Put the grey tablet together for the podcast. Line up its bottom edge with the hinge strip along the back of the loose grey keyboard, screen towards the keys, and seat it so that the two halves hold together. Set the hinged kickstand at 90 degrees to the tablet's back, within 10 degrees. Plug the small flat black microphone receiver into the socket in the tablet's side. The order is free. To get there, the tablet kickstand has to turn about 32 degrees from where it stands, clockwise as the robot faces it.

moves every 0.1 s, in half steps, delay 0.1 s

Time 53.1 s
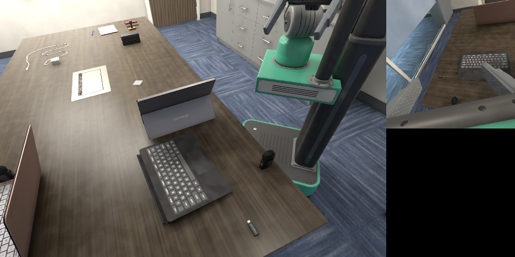C545 R553550376446553435427510568110e607505509

hold
R501500498
R501500491498502496500
R502500478495504490500
R502502462492506483500
R505506447489510477500
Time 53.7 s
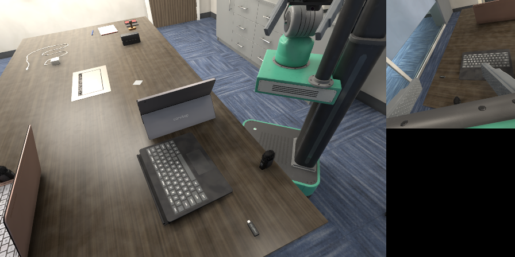C545 R553550374447554435429513569110e607505507

R504510432487512468500
R504516418484514462500
R499522406482518456500
R496532396481522451500
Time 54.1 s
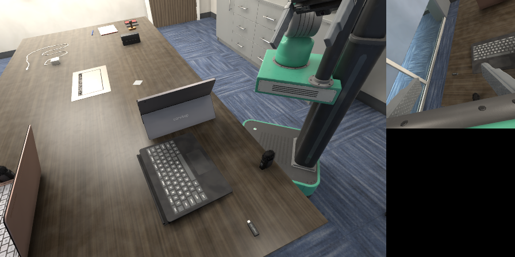C545 R554552361453558434440533572110e607500494

R488544389481526444500
R483556386479528438500
R476568387480532434500
R470580392481534432500
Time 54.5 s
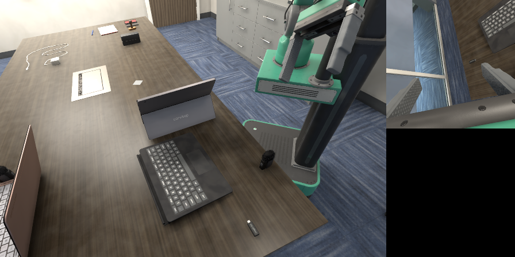C545 R552560338465565433472561574110e604497471

R463592400485536430500
R458602411487538429500
R454608425488540427500
R455612440491540427500
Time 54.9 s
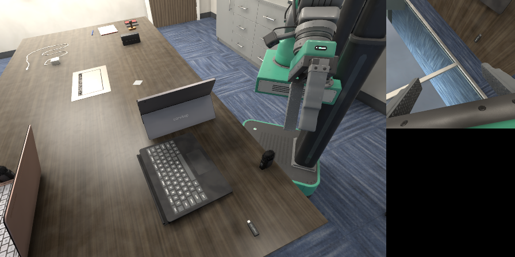C545 R544578318481572433524570568110e592503446

R454612456493540428500
R459610470496538434500
R464608482498536438500
R467598492499532441500
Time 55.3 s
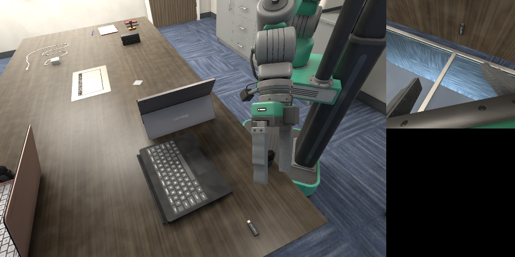C545 R535601308498574433572548551110e576517430

R471588501500528446500
R477574507502524454500
R485560509501520463500
R489548510502516471500
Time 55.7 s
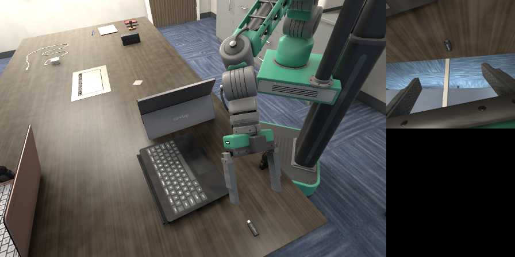C545 R529620308512573432593516533110e564531424

R492534509501512479500
R496520507500506488500
R498508503500502496500
hold
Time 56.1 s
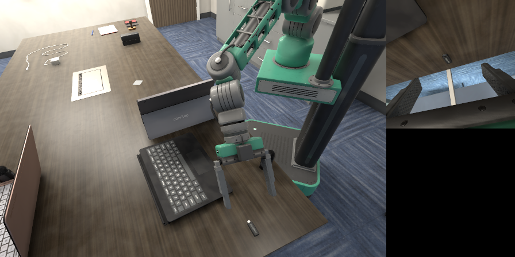C545 R528627309517571431597501525110e559537423

hold
Re510522511
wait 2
R509520482500500500460
R513542463500500500460
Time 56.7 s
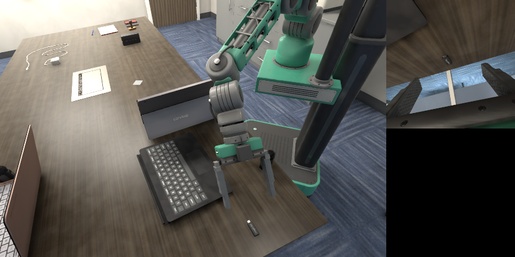C545 R527628310518571431597500525110e559538423

R518556452500500500460
R516550456500502500460
R512538465500502500460
R506528475500500500460
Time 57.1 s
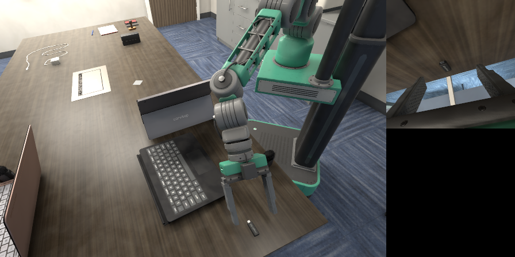C545 R530637301518571432597500525088e559547417

R504522482497500501467
R504518486
R502510492
R501502498500500500500
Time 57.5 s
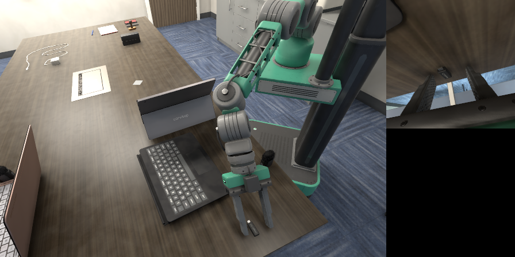C545 R532642297518571431597500525052e559553414

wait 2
R500502500500500500460
R500502500500500500460
R500502500500500500460
R500502500500500500460
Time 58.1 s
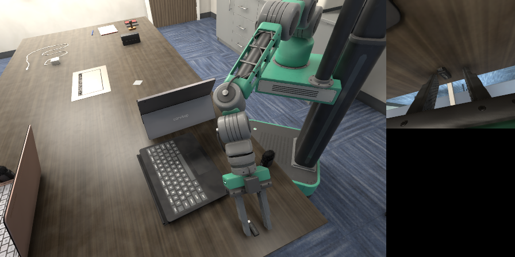C545 R532643297518571431597500525043e559554414

R500502500500500500466
hold
hold
R501502498
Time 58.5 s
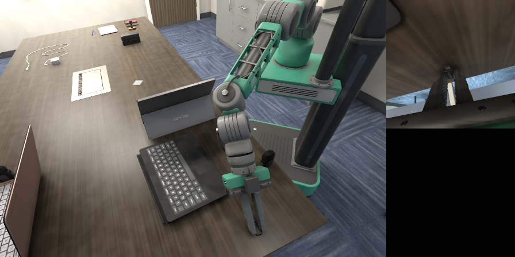C545 R532643297518570431597500525015e559554414

hold
hold
R498476515501504498500
R497450536501512498500
R494442571500526496500
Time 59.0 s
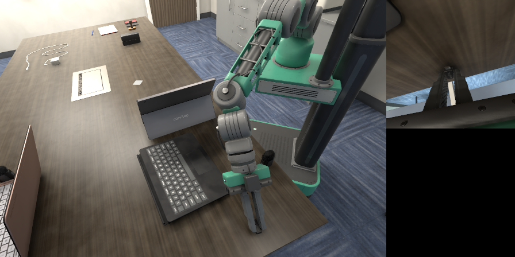C545 R531640298517570431597499523014e559552414

R493462606501540491500
R490478628502548489500
R490484635502550492500
R487492635504548498500
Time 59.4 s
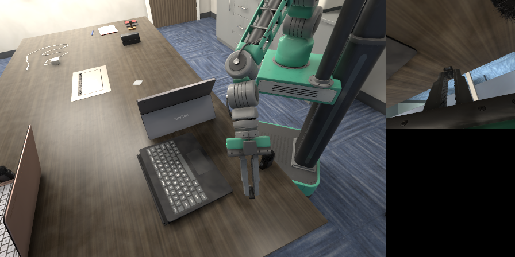C545 R530632320500570428600494495014e566529426

R482500637504548500500
R477508636504546500500
R476516638503542502500
R473522636503538507500
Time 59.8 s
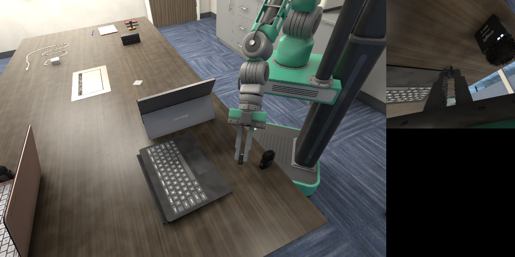C545 R527632348478571433593494463014e576514441

R472526633504536509500
R478532604505528508500
R485538571504520505500
R490536536
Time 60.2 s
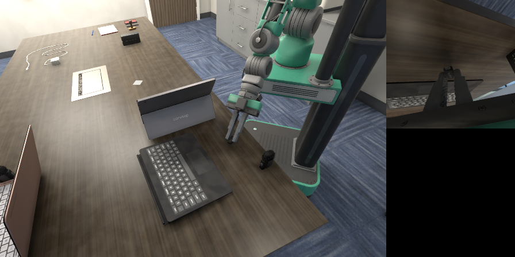C545 R523638372461571441583499444014e581510449

R496528514
R499516502
hold
hold
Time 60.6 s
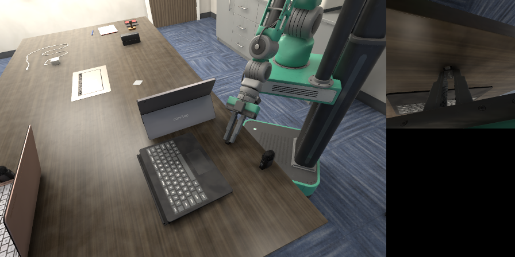C545 R522643375458571443581500441014e579512447

R500502500500500500526
hold
hold
hold
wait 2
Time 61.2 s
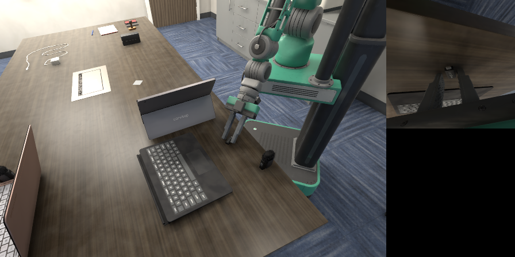C545 R522643375458571443581500441030e579512447

hold
hold
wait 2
R501498498
R501488498e497486493
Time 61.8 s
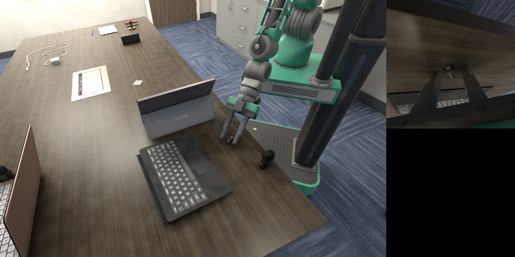C545 R522643375458571443581500441040e579512447

R501472498e497470493
R498456499e496454495
R500446500e502448501
R500438500e506444506
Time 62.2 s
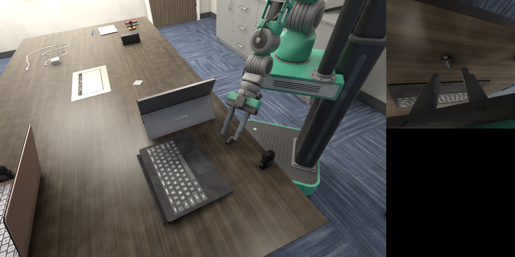C545 R522636375458571443581500441040e579507446

R500442500e504446505
R500448500e502450501
R500454500e499454497
R500452500e499454497
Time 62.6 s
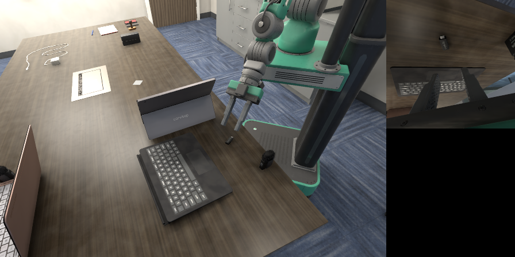C545 R522624375458571443581500441040e579495447

R500462500e494458494
R500474500e494470491
hold
hold
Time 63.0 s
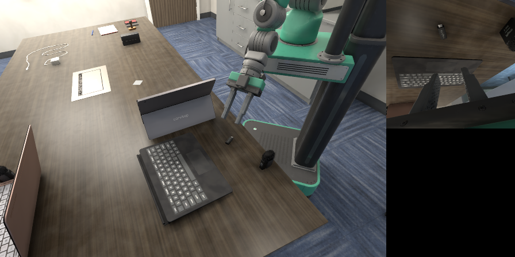C545 R522617375458571443581500441040e579487446

hold
hold
hold
R479496504521502508506
R460490508541504513500
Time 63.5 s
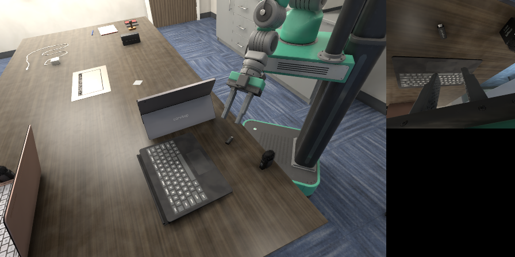C545 R522617375458571443581500441040e578487446

R452478510553508516500
R456470515554512515500
R459458522553518514500
R463450526550526510500
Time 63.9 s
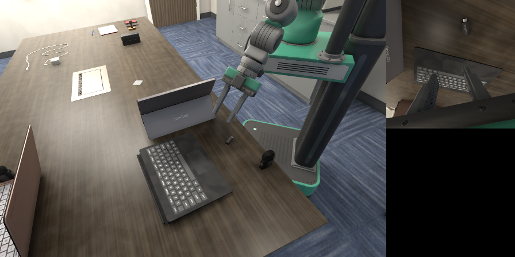C545 R514614377450581469577526442046e583485442

R467442534546532505500
R470438541542538500500
R471438548536544494500
R470442552530548490500
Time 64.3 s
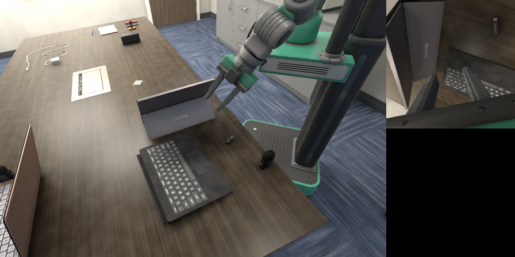C545 R507603384445583506564547440046e585487434

R471448555521550485500
R473454556513550482500
R473462552504552479500
R476470544497548477500
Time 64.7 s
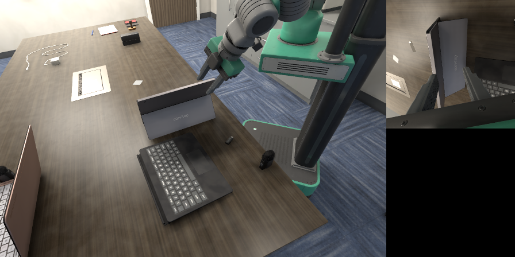C545 R501592394461585535547551428046e578492428

R483482527496532483500
hold
hold
hold
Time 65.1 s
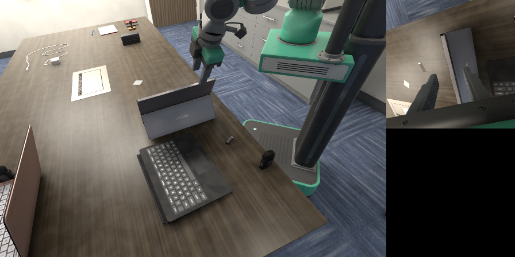C545 R498588400479589540535545418046e571496427

R475528506502500501486
R452554510
R441570513
R441568513500500500500
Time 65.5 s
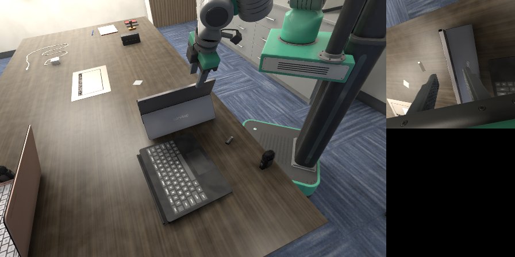C545 R493593401479589541535546418046e567500425

R441570513500500500500
R441568513
R444566510
R449558511
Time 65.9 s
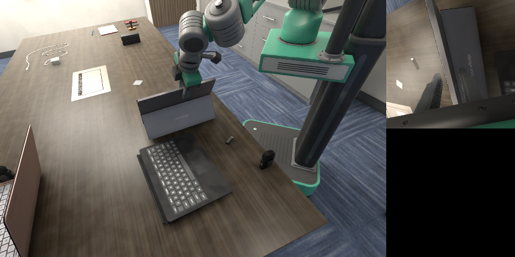C545 R482608404481589542535546418032e558511422

R458546507
R469530505
R485514502500500500500
hold
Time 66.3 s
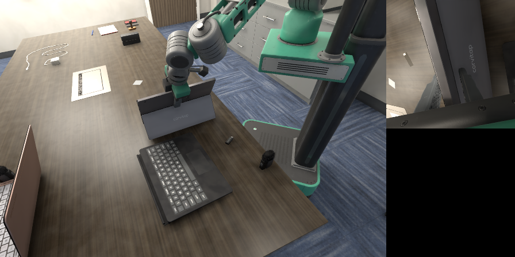C545 R473618406480589542535546418032e552521422

hold
hold
hold
R500500500500500500468
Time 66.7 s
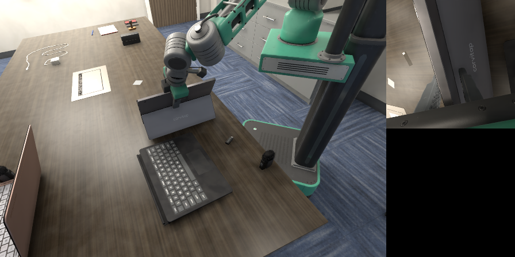C545 R472618406480589542535546418032e552523421

hold
hold
hold
hold
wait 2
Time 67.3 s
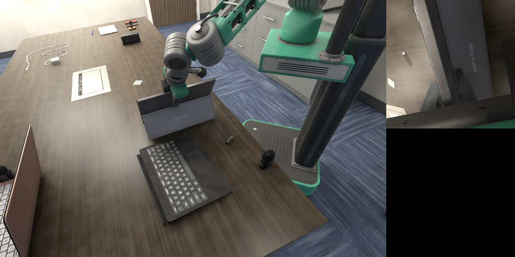C545 R472618406480589542535546418017e552523421

hold
hold
hold
R496500502507496504500
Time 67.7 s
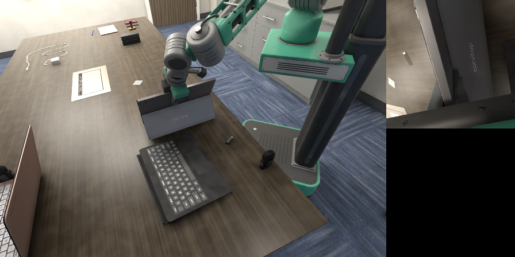C545 R472618406480589542535547419008e552523421

R492502505514492508500
R487504513520486510500
R482510522519484512500
R479514527519482512500
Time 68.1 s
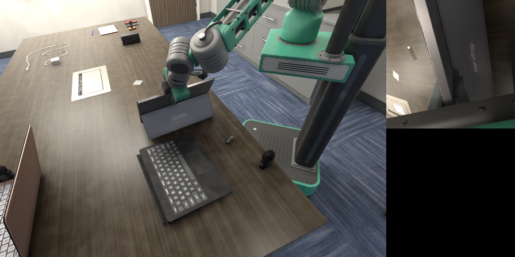C545 R471618407474584547538554425008e552526419

R476516528517480510500
R473514525518480513500
R473514525516480512500
R472512523516480512500
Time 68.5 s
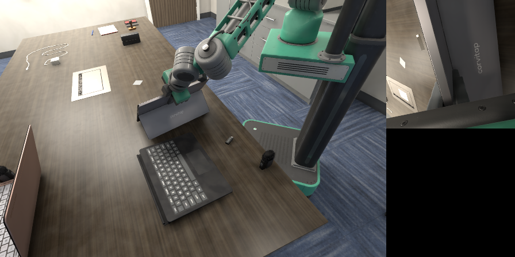C545 R466620413464578552543563435008e553526419

R473510521515480514500
R483506516513486510500
R493502507
hold
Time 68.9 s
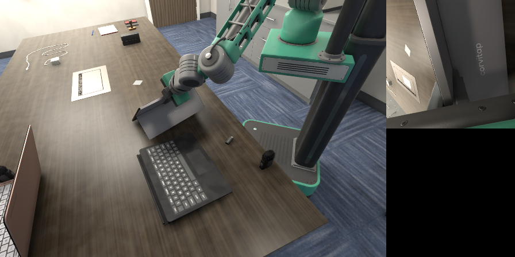C545 R462622416454572552546569445008e553526419

hold
R492466498497502512500
R483434494488502523500
R475410487481502531500
R477416488479504530500
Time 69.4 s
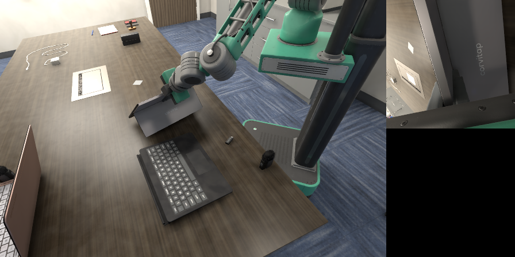C545 R460617415449570550540571442008e554521420

R476426485481506531500
R474430484480506532500
R478440486480504532500
R476452485480504532500
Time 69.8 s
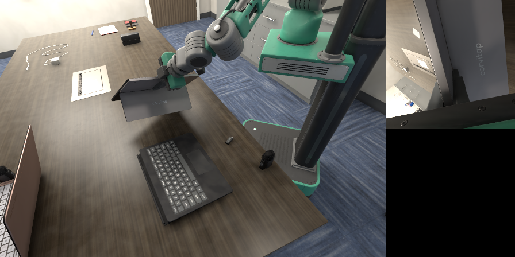C545 R455602413435564542522568431008e559510424

R478462486481504531500
R476466485478504531500
R477470488478504531500
R477474488478504531500
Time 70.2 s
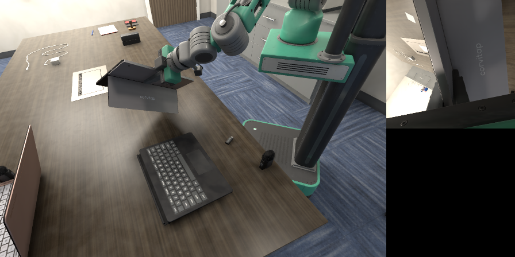C545 R449594410422553534505560420008e560507426

R476478485480504532500
R478484486480504532500
R478490486478504531500
R477492488478504531500
